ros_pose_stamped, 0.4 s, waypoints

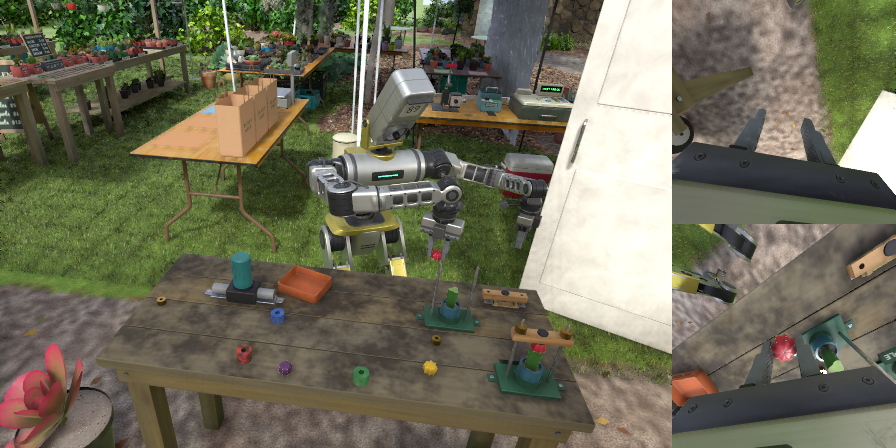R 436 29 954, -1 -1 -100, 70 71 -1, 30. L 300 460 853, 0 0 -100, -63 78 0, 50. Base. Camera 1367 -601 1641, -83 28 -48, 30 95 3
right_pose: {position: {x: 0.4361, y: 0.0289, z: 0.9535}, orientation: {x: -0.379, y: -0.925, z: 0.006, w: 0.002}}
right_gripper: {position: 0.0300}
left_pose: {position: {x: 0.3001, y: 0.4602, z: 0.8529}, orientation: {x: -0.334, y: 0.943, z: -0.001, w: 0.002}}
left_gripper: {position: 0.0501}
base: {forward: 0.0000, left: 0.0000, turn_left: 0.000}

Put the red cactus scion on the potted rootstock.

right_pose: {position: {x: 0.5033, y: 0.0465, z: 0.9601}, orientation: {x: -0.402, y: -0.915, z: 0.001, w: 0.000}}
right_gripper: {position: 0.0284}
left_pose: {position: {x: 0.3001, y: 0.4601, z: 0.8529}, orientation: {x: -0.334, y: 0.943, z: -0.002, w: 0.002}}
base: {forward: -0.0002, left: 0.0000, turn_left: 0.000}
